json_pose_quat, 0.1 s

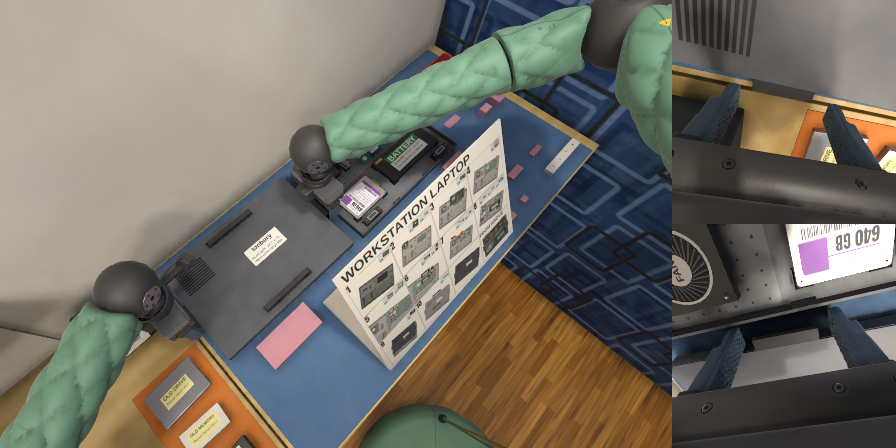R 729 -259 30, 0 1 -100, -100 1 0, 80. L 732 116 51, 0 0 -100, -100 1 0, 80. Base. Camera 401 -6 793, 31 -29 -90, -71 -70 -2
{"right": {"position": [0.729, -0.259, 0.030], "rotation": [0.001, -0.705, 0.709, 0.004], "gripper": 0.080}, "left": {"position": [0.732, 0.116, 0.051], "rotation": [0.001, 0.705, -0.709, 0.000], "gripper": 0.080}, "base": [0.000, 0.000, 0.000]}

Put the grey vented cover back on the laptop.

{"right": {"position": [0.729, -0.259, 0.029]}, "left": {"position": [0.734, 0.116, 0.041]}}
